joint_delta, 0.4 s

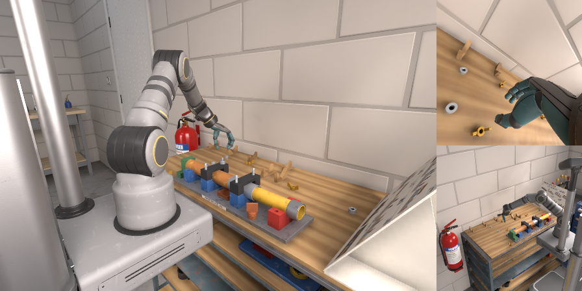R joints -33 41 6 81 -49 54 94, 535 253 117, -1 -1 -100, 88 -48 -1, 35, tips 12 16 105, 18 63 105, 3 63 105. Torso joints 575. Base. Camera -129 -468 411, 63 72 -28, 74 -67 -4

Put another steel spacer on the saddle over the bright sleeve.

R447648504367468460490500t500500500i500500500m500500500 B500500500
